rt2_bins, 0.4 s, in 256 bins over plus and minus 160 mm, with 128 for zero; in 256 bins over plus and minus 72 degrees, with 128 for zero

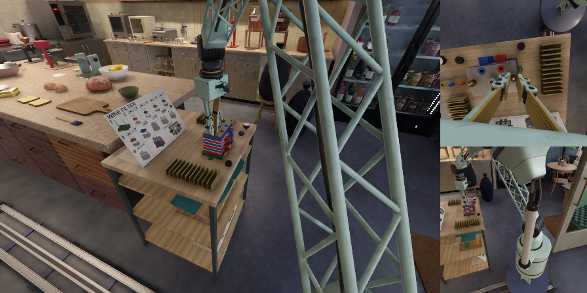R 792 7 1008, 0 0 -100, -58 81 0, 19. Base. Head -16 37. Camera 63 185 1465, 77 -23 -60, -28 -96 0

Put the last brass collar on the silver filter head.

0 128 128 128 128 128 128 209 128 128 128 128 128
